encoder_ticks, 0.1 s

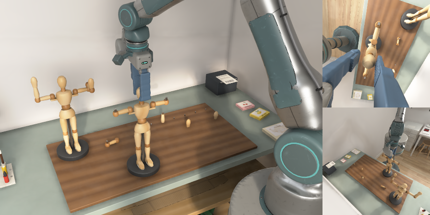R joints -33 25 97 -1 57 114, 495 302 312, 2 -1 -100, 98 18 2, 42. Torso joints 269. Camera -488 466 844, 83 -20 -51, -23 -97 0
1667,2335,3146,2032,2702,3345,42,269

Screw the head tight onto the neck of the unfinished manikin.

1658,2334,3148,2038,2697,3004,42,269
